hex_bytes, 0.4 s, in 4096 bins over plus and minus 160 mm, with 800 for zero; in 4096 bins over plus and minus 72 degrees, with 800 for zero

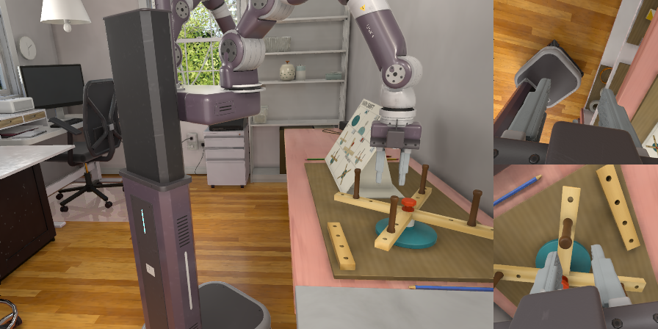R 309 259 691, 0 100 0, -93 0 37, 36. L -39 159 1515, 0 100 0, 100 0 -3, 56. Base. Camera 472, -1 30 95, 100 4 0

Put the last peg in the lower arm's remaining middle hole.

735A2159F8008008009F48037FD801800800800678800800800
